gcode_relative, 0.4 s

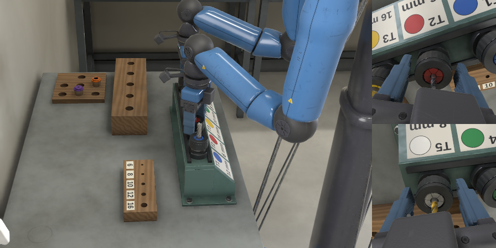R 356 -277 154, 0 0 -100, -19 98 0, 64. L 323 -25 153, 0 0 -100, 37 93 0, 64. Base. Camera 322 1205 947, 2 -84 -54, -100 -4 4

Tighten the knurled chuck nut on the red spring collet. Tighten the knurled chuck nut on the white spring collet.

T1 G91 G1 X1.5 Y0.1 Z17.3
T2 G91 G1 X-0.1 Y-0.3 Z19.2 A-0.2 B-0.3 C0.0 S64.3
